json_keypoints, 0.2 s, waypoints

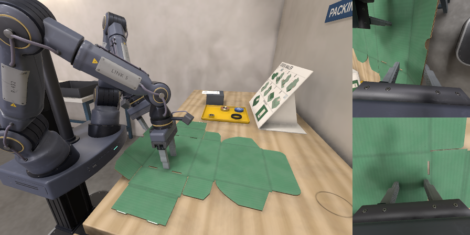R 498 -66 16, 14 0 -99, 0 -100 0, 60. L 385 66 52, 49 0 -87, -87 0 -49, 56. Base. Camera 664 -503 359, -28 88 -38, 95 30 -2
{"right": {"points": [481.0, -65.9, 135.2, 498.1, -25.9, 16.5, 498.2, -105.9, 16.5]}, "left": {"points": [325.8, 65.9, 156.2, 351.7, 66.4, 33.0, 418.1, 66.2, 70.5]}, "base": [0.0, 0.0, 0.000]}

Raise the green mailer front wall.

{"right": {"points": [479.9, -66.0, 131.4, 496.2, -26.2, 12.4, 496.6, -106.3, 12.6]}, "left": {"points": [346.6, 65.5, 181.1, 375.2, 65.1, 60.8, 427.8, 65.1, 87.9]}}
